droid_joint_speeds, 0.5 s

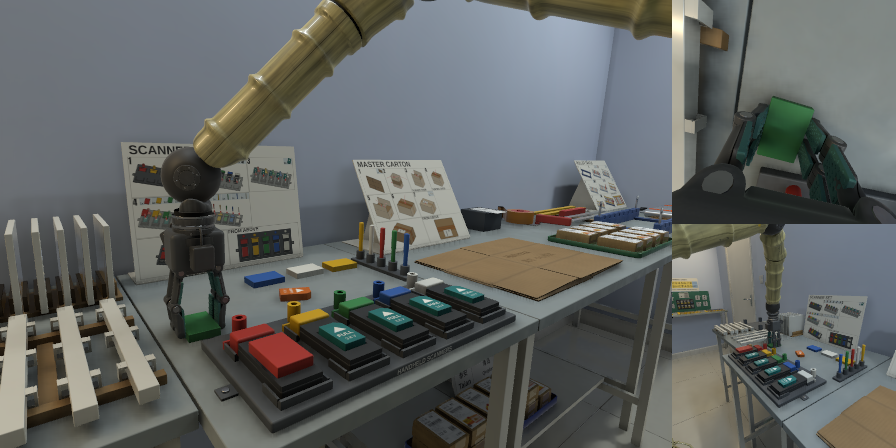R joints 115 1 36 88 -50 -44 65, 772 73 21, 0 0 -100, -15 -99 0, 49. Torso joints 635. Base. Camera 187 332 297, 71 -68 -19, -69 -72 2

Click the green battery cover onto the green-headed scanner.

[0.16, 0.09, 0.04, 0.16, 0.00, -0.05, 0.03, 0.64, 0.000, 0.000, 0.000, 0.000]
